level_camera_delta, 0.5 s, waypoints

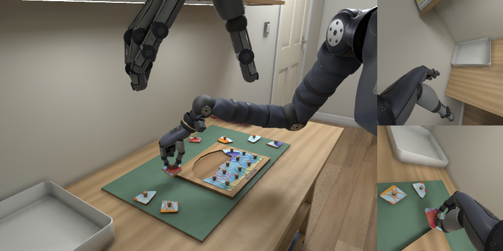R -58 467 817, 0 100 0, -100 0 -4, 1, tips 15 34 124, 16 58 126, 7 43 68, -10 40 60, -22 40 54. L 8 60 301, 0 100 0, 99 0 11, 96, tips 15 12 123, 21 -106 124, 4 -106 125, -13 -107 122, -28 -104 102. Base. Camera 543, 0 37 93, 100 1 0

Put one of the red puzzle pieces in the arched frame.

R548497513500413500499t501507498i501493498m500500499r500501499l500500500 L500500500 B500500500
